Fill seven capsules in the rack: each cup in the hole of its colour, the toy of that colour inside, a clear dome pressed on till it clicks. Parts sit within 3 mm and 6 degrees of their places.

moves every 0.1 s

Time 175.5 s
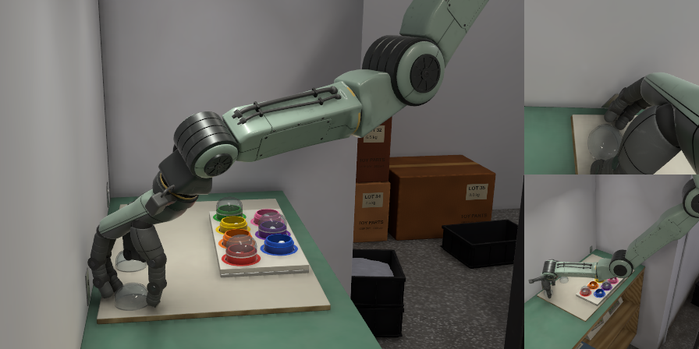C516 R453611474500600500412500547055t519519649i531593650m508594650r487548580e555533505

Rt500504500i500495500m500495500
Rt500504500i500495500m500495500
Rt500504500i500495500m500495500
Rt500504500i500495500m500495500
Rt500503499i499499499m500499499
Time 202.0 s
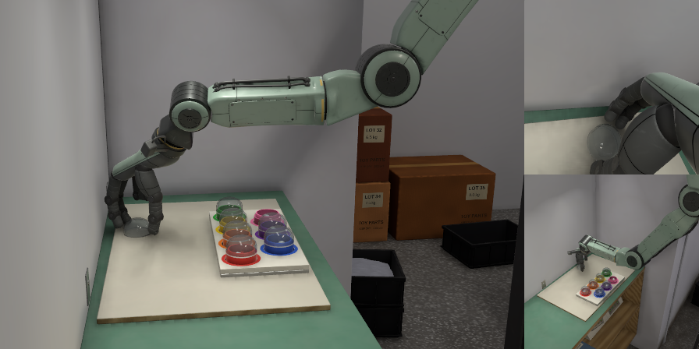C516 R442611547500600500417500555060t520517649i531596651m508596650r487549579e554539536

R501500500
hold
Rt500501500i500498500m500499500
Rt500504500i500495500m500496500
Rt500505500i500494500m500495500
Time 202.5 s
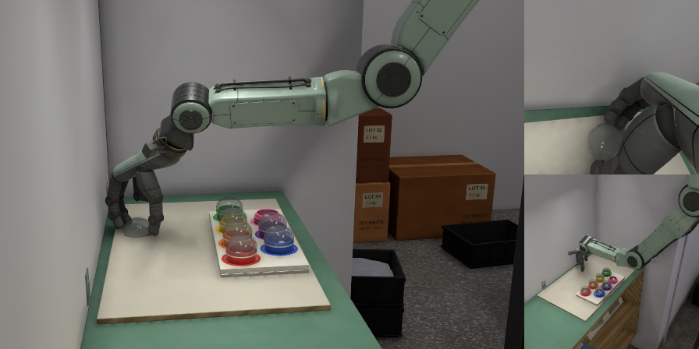C516 R442611547500600500417500555057t520518649i531594651m508594650r487549579e555540536

Rt500505500i500494499m500495500
Rt500504500i500493499m500495500
Rt500504500i500494500m500495500
Rt500499500i499500500m500495500
Rt500501500i499499500m500499500
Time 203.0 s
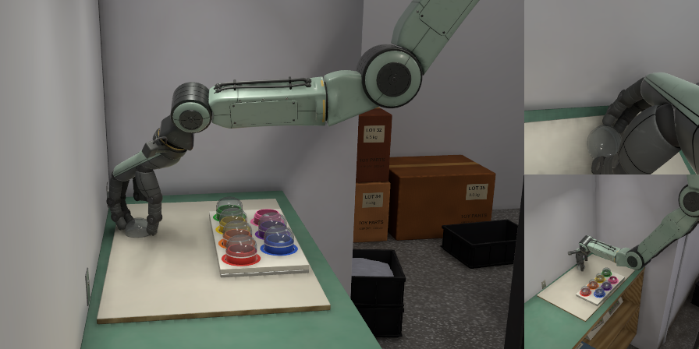C516 R442611547500600500417500555046t519522649i531587650m508587650r487549579e555540536

Rt500506499i499497499m500498499r500500499
Rt501512498i500494499m500497498r500500496
Rt501515497i500493499m500495498
R500492500t501513498r500500496
R500481500t501513498i499493499m500494499r500500497
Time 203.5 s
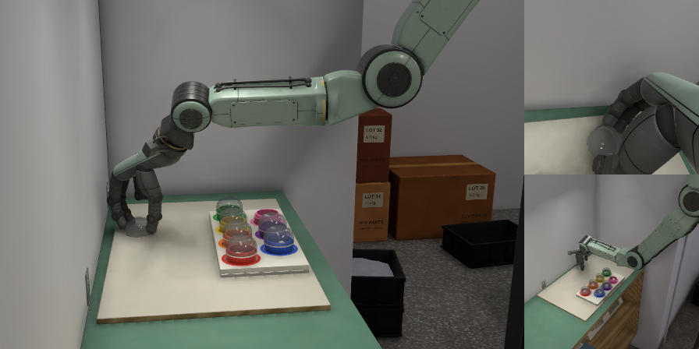C516 R442611547500600500417500555043t520524648i531586650m508587649r487549576e555540536

R506474500501501500500i499492499m499493499r500500497
R514472501501502500500r500501497
R525476503500504500500t501513498r500501497
R537482504500505499500t501513498i499492499r500501497
R547490505500506499500i499492498r500501497
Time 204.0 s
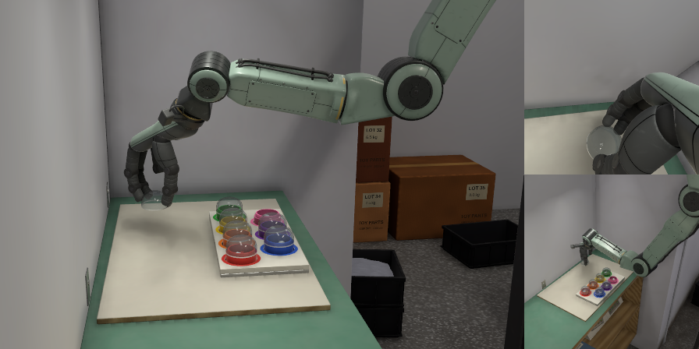C516 R453597548499600500420499560041t520525648i531585650m508585650r487550570e566546536

R552497505500507499500
R554501505500507499500r500501498
R554501505500507499500
R554501506500507499500
R554502506500507499500
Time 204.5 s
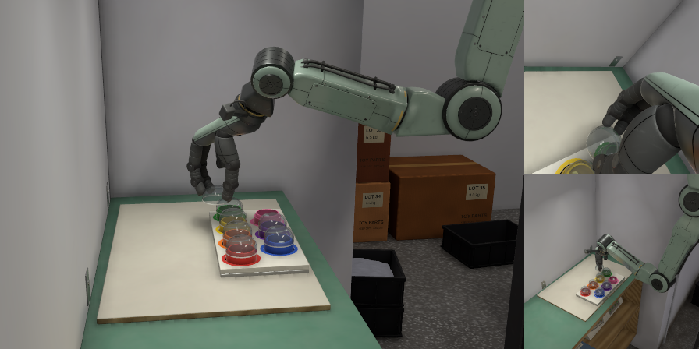C516 R482595551499600500428499569041t520525649i531585650m508585650r487551568e592554536

R551505506500506499500
R546509505500505499500
R534512504
R519515502500501499500
R508512501
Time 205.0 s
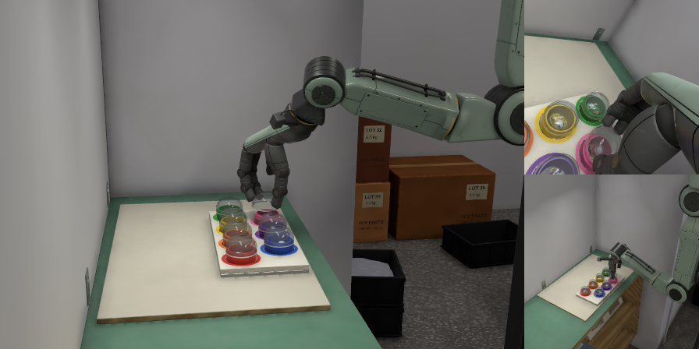C516 R503600553499600500433499574041t520525649i531585650m508585650r487551568e612556537

hold
hold
R500500500500500499500
hold
hold
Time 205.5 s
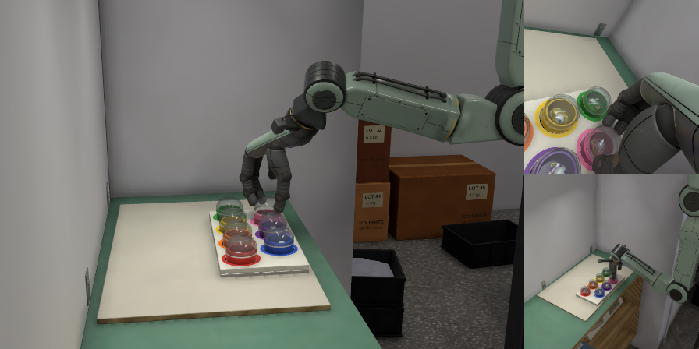C516 R503602553500600500433500575042t520524649i531585650m508585650r487551568e612556537

R500501501
R500502501
R500504501
R500506500
R500508500
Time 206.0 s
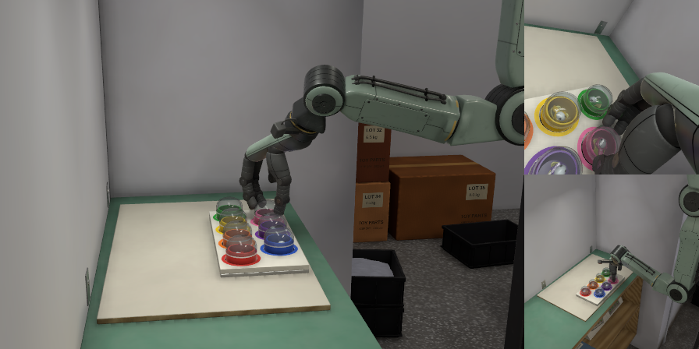C516 R503604554500600500433500574042t519524649i531585650m508585650r487551568e612556537

R500508500
R500511500
R500513500
R501513500
hold
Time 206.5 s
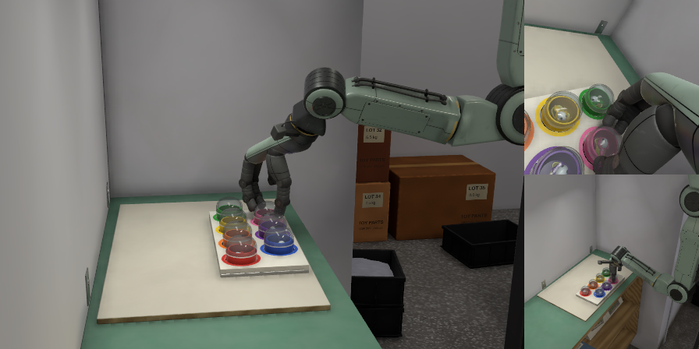C516 R503605554499600500433500575042t518524648i531585650m507585650r487551568e612556537

R501508500
R501503500
R501502500
R501502500
hold
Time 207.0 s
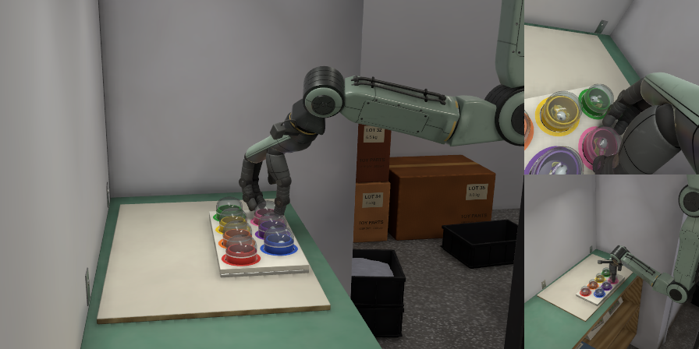C516 R503604554500600500433500575042t519524649i531585650m507585650r487551568e612556537

hold
R500500500500500500500
hold
hold
hold
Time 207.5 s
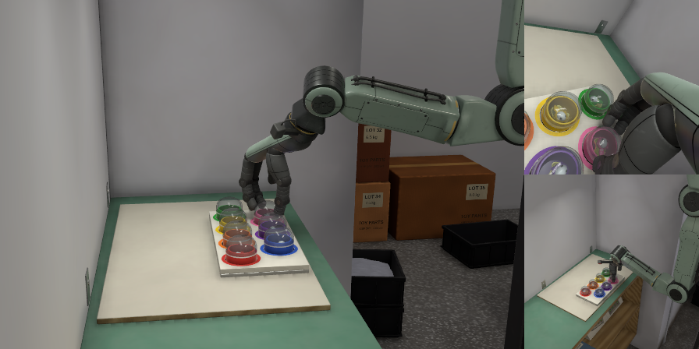C516 R503604554500600500433500575042t519524649i531585650m507585650r487551568e612556537

R500500500
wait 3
Rt500512498i499494499r500501500
R500501500t500505500i500497500m500498500
R500502500t500499500i500501500m500501500r500499500
Rr500499500
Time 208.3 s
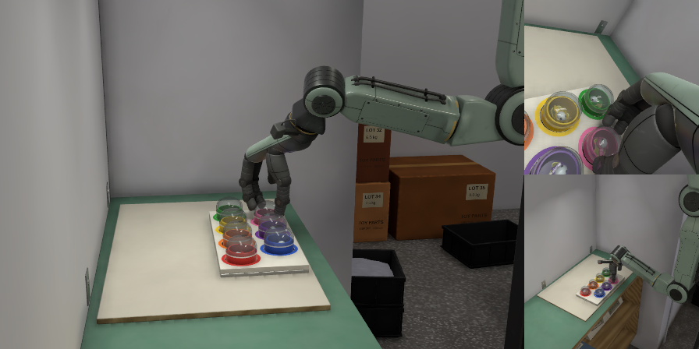C516 R503604554500600500433500575045t519522649i531586650m507586650r487551568e612556537

Rt500499500m500501500
R501502500i500501500m500501500
Rt500498500i500502500m500502500
Rt501495500i500507500m500507500r500499502
R500501500t501495500i500507500m500507500r500499506
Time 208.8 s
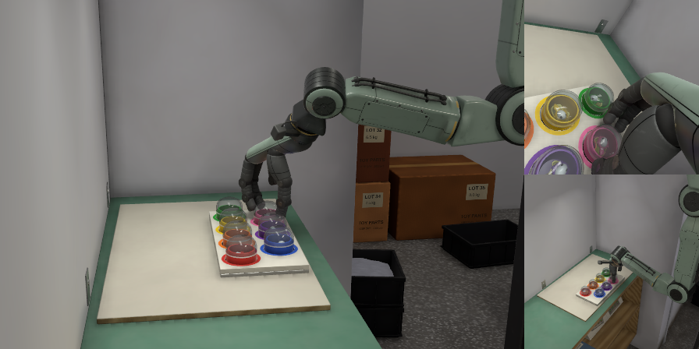C516 R503605554500600500433500575053t519519649i531591650m507591650r487550569e612556537

Rt501498500i500504500m500504500r500497508
Rt500501500r500498507
Rm501500500r500499506
R500499500
R500493500
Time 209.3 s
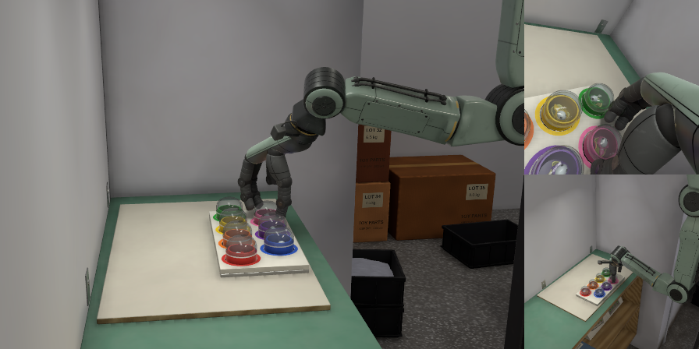C516 R503605554500600500433500575056t520519649i531594650m508594650r487548578e612556537

R500484500
R502473501r500500501
R504464502
R508460503
R513461505
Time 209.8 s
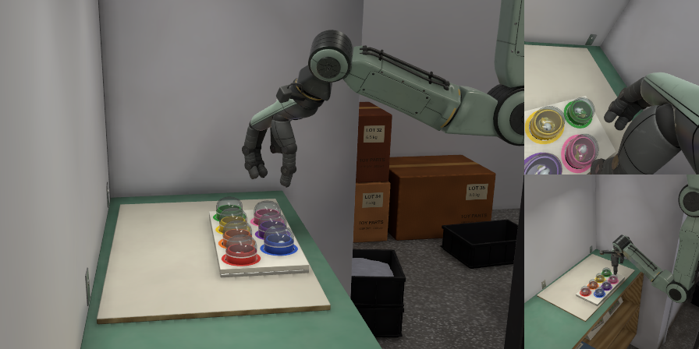C516 R505589555500600500433500575056t520519649i531594650m508594650r487548580e612556537

R514468505
R512478504
R507488503
hold
hold
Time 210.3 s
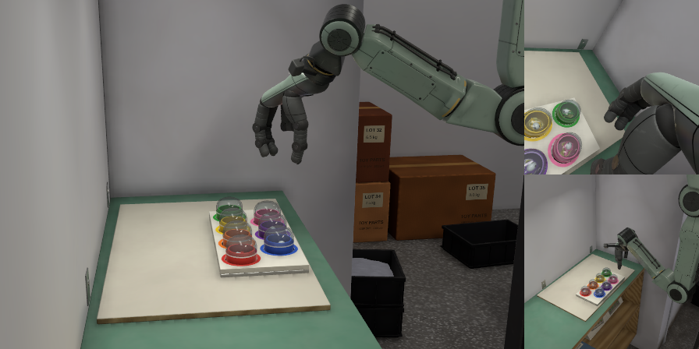C516 R510578557500600500433500575056t520519649i531594650m508594650r487548580e612556537

R500500500501500500500
R500500500
hold
hold
hold
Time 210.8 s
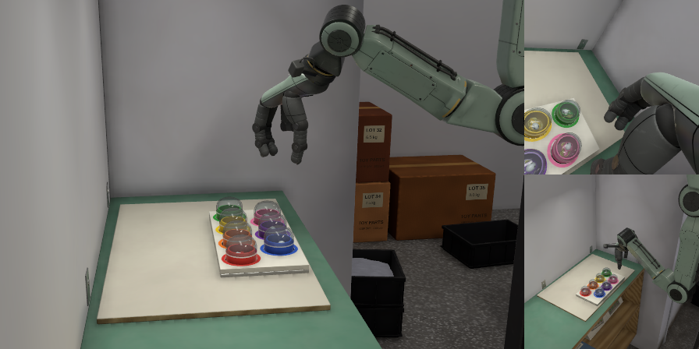C516 R510578557500600501433499575056t520519649i531594650m508594650r487548580e613556537

hold
hold
hold
hold
hold
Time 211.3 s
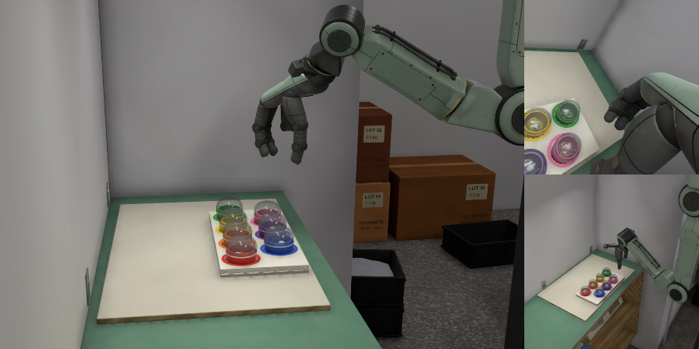C516 R510578557500600501433499575056t520519649i531594650m508594650r487548580e613556537

done
